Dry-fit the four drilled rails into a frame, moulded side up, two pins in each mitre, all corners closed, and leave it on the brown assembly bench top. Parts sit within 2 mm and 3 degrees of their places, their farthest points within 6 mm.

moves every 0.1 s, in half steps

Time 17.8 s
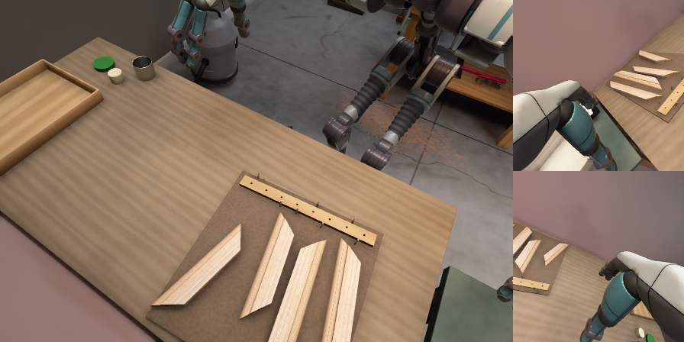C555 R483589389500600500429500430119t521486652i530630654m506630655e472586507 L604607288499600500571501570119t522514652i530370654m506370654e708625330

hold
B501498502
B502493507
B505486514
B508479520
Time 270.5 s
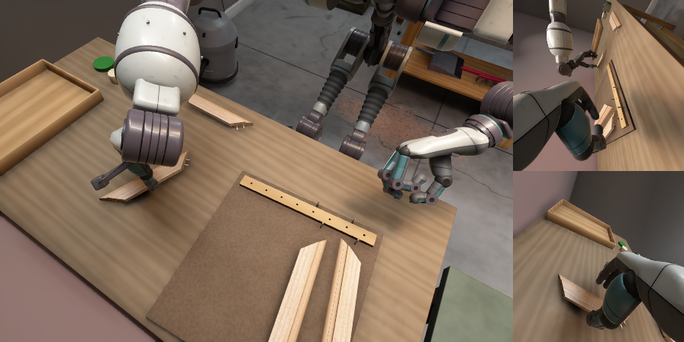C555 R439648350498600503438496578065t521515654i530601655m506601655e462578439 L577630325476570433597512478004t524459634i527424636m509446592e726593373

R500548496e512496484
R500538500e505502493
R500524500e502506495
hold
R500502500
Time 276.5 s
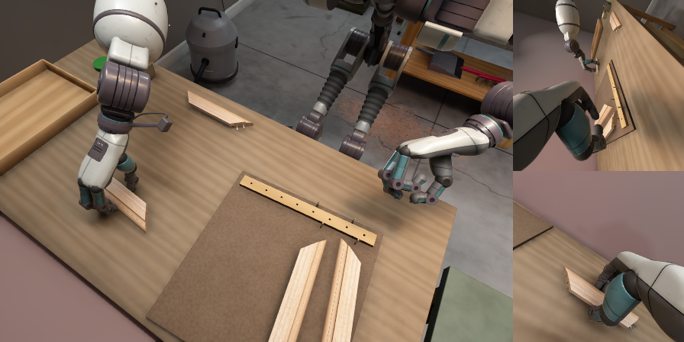C555 R426655338498600497445496417040t522526653i529587654m506586654e442577475 L577630325476570433597512478004t524459634i527424636m509446592e726593373

R500500500t499503500i500498500m500499500
R500500500t500499500i500501500m500501500
hold
R502500499i500501500m500501500
Rt500499500i500501500m500501500
Rt500497500i500503500m500503500
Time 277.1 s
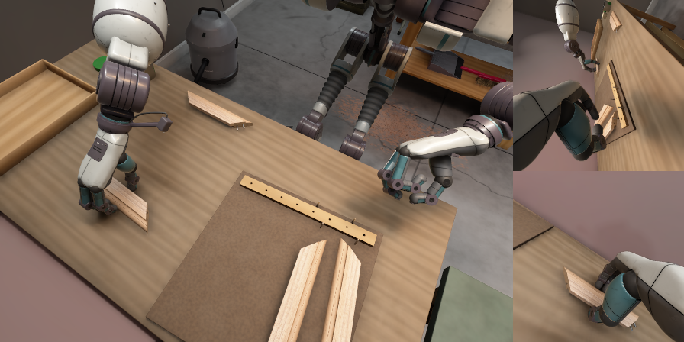C555 R426655338498600497445496416044t522524653i529589654m506588654e441577475 L577630325476570433597512478004t524459634i527424636m509446592e726593373

Rt500494500i500508500m500508500
Rt500493500i500509500m500509500
Rt500496500m500507500
hold
R500494500i501501500
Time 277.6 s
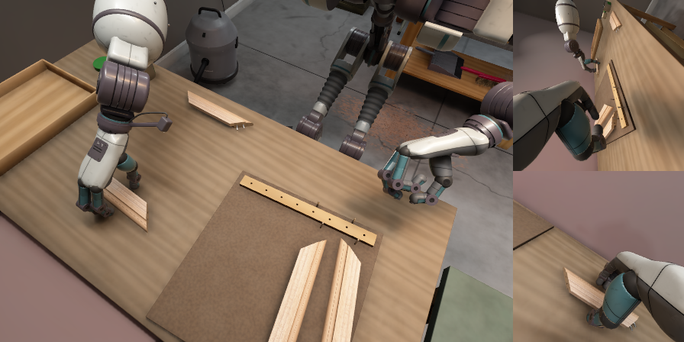C555 R426655338498600497445496416060t522517654i529598654m506598654e442577475 L577630325476570433597512478004t524459634i527424636m509446592e726593373

R500476500t500497500i501503500m500504500
R500456500e503480505
R504438498e506470503
R517436493500506500500e511466494
R546454479500518500500e520464473
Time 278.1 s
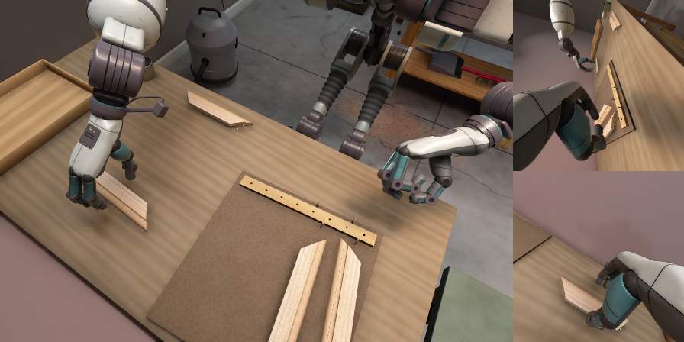C555 R428643338498600497444496417066t521515654i530601654m506601654e443571476 L577630325476570433597512478004t524459634i527424636m509446592e726593373

R573476467500528500500e528466448
R591492457500536500500e538468431
R599498455501538502500e546468422
R599500455501538502500e552476412
R597498456501538502500e559478408
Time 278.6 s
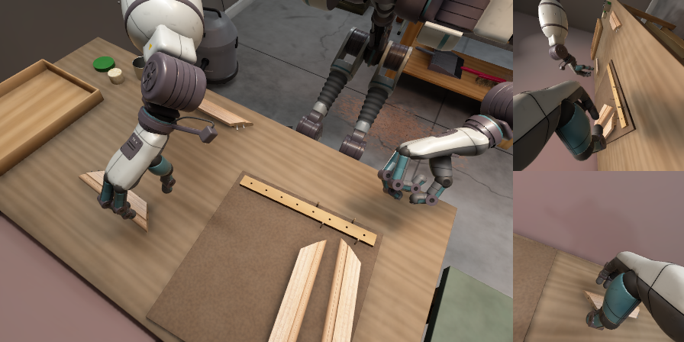C555 R450640328497600497422496438066t521515654i530601654m506601654e453563459 L577630324476570433597512478004t524459634i527424636m509446592e726593373

R597500456501540502500e567480406
R599500455501540502500e572488406
R600500454500538500500e575498404
R599502457500538500500e582500405
R599500455501538502500e582514412
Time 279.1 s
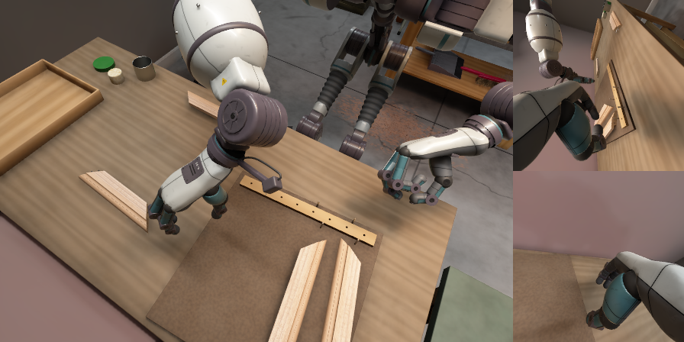C555 R476640317497600498405496470066t521515654i530601654m506601654e472560435 L577630324476570433597512478004t524459634i527424636m509446592e726593373

R599500455501538502500e579538411
R599502455502538499500e585540414
R599502455500538500500e600530416
R599500457501538502500e611530419
R599500457501538502500e609554424
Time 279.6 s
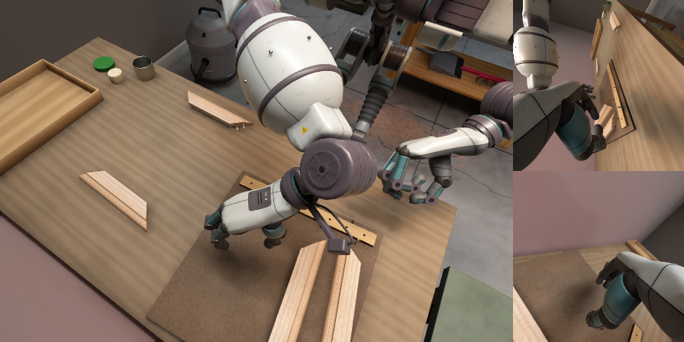C555 R503640306496600500400496505066t521515654i530601654m506601654e496569413 L577630324476570433597512478004t524459634i527424636m509446592e726593373

R599500455501538502500e610574426
R589504458500534500500e616584432
R575504466500530500500e617560447
R557504475501524502500e609540465
R540498482499516503500
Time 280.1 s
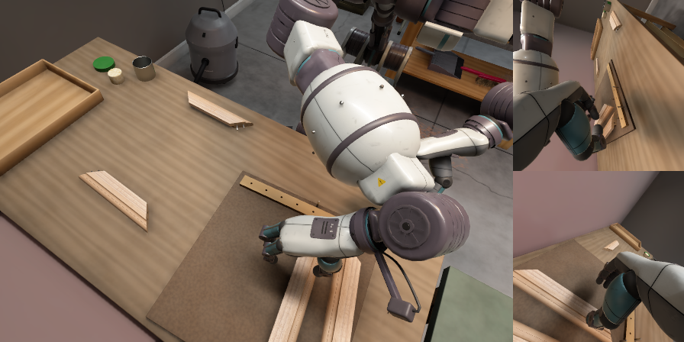C555 R523640297497600501406497533066t521515654i530601654m506601654e527585398 L577630324476570433597512478004t524459634i527424636m509446592e726593373

R524500489498508501500
R509498495
hold
hold
hold
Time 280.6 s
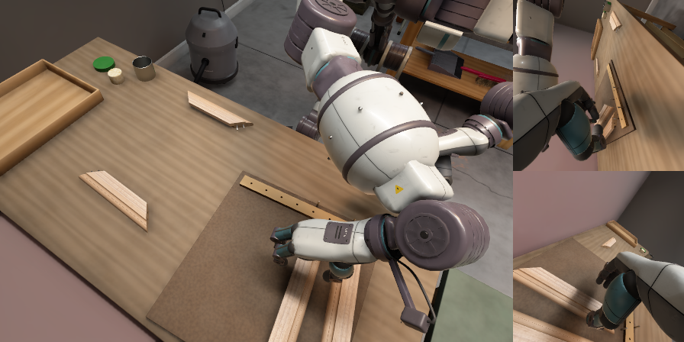C555 R527640295497600501407496538066t521515654i530601654m506601654e533587397 L577630325476570433597512478004t524459634i527424636m509446592e726593373

hold
hold
hold
R501512497500502500500t500502500i500499500m500499500
R503524494m500500501
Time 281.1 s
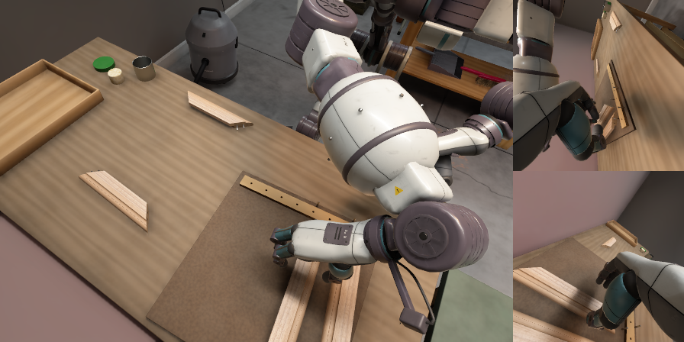C555 R528641295497600501408497538065t522515653i530600654m506601654e534587396 L577630325476570433597512478004t524459634i527424636m509446592e726593373

R507540492503502501500t500505499i500497500m500499500
R505546493t500501500i500499500m500499500
R506544494t500502500i500499500
R501536497t500506500i500496500m500497500
R500524500t499500500i499500500m499500500
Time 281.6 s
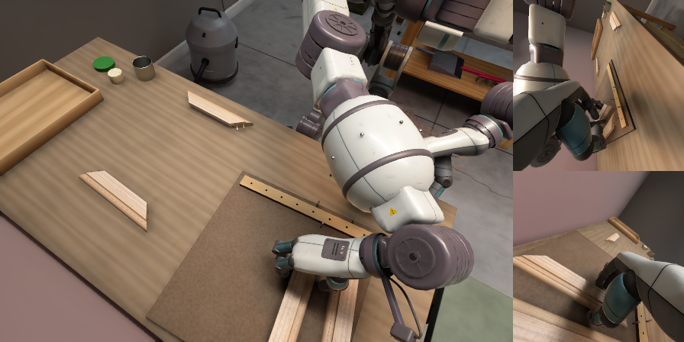C555 R529652294496600502408496539057t522521653i530597654m506599654e540595395 L577630324476570433597512478004t524459634i527424636m509446592e726593373

R500514500t500498500m500499500
R500506500i500501500
hold
Rm500499500
hold
hold
R500502500
hold
R500502500
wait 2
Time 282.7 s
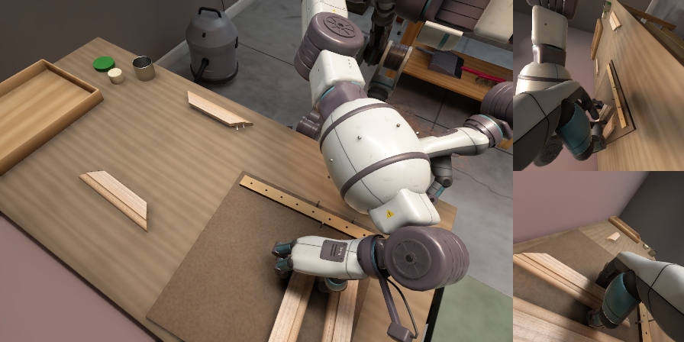C555 R529653294496600502408496539060t522517653i530598654m506598654e539596395 L577630325476570433597512478004t524459634i527424636m509446592e726593373

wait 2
R502502499500502500500t500504500i500497500m500497500
R504502498500504500500t500503500i500499500m500499500
R504502498500504500500t500507500i500496500m500498500
Rt501511498i500493499m500496499
Rt501513498i500491499m500495499
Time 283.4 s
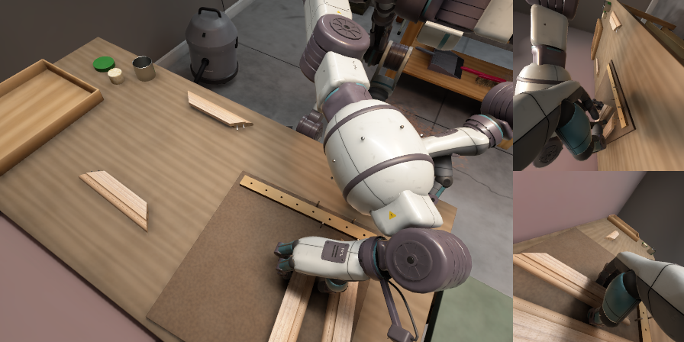C555 R529653293497600502409496541050t521524653i530594654m506595654e542597395 L577630325476570433597512478004t524459634i527424636m509446592e726593373

Rt501511498i500492499m500495499
Rt500508499i500493499m500496499
Rt500508499m500496500
Rt500509499i500493499
Ri500493499m500496500
R500500500t501510498i500492499
Rm500496499
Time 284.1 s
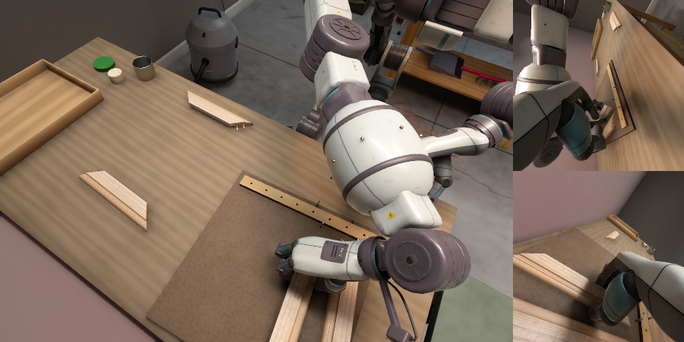C555 R529653293497600502409496541041t522529652i530590654m506591654e543597395 L577630325476570433597512478004t524459634i527424636m509446592e726593373

hold
R493502504500496500500
R483502511500492500500
R470502521500488500500
R461502528500484500500e389472527
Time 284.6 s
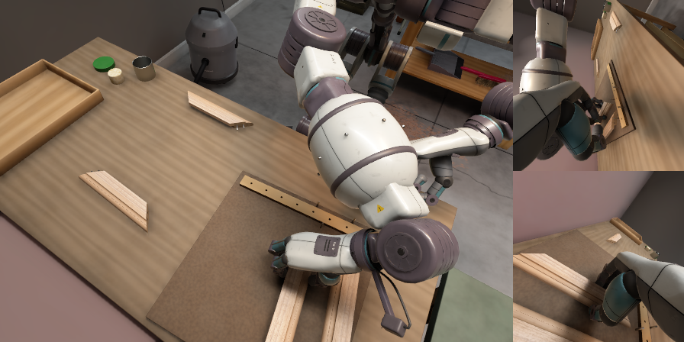C555 R525653296496600501406496535041t522528652i530589654m506591654e530594396 L577630325476570433597512478004t524459634i527424636m509446592e726593373

R449502537502478499500e377470538
R441502546502474499500e367480548
R431502554502470499500e362482560
R424502557501466497500e364482568
R422504557501464497500e376476573
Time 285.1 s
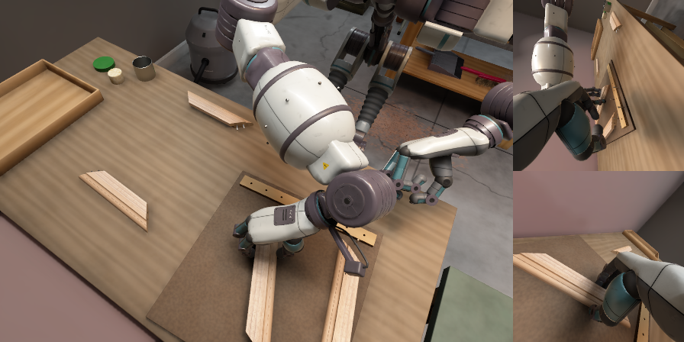C555 R510653307496600500401496512041t522528652i530589654m506591654e496588409 L577630325476570433597512478004t524459634i527424636m509446592e726593373

R422502557502464499500
R423502558502466499500
R424504560502466499500
R424504560502466499500e408488589
R425504559500466500500e416484592
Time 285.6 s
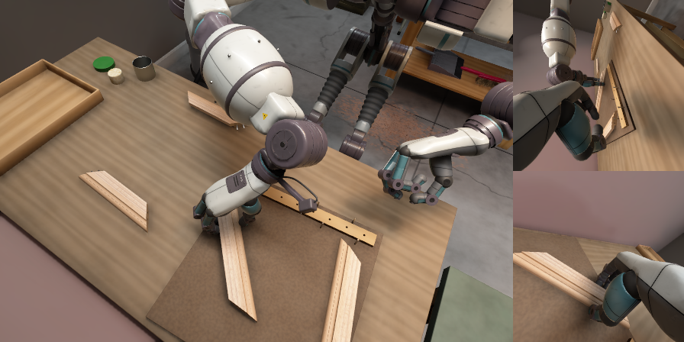C555 R488653324496600499403496477041t523528652i530589654m506590654e468584431 L577630325476570433597512478004t524459634i527424636m509446592e726593373

R426504561500468500500e417504598
R427504563502468499500e422512600
R425506564502468499500e428510606
R428510565500466500500e434508609
R428510565500466500500e441506612
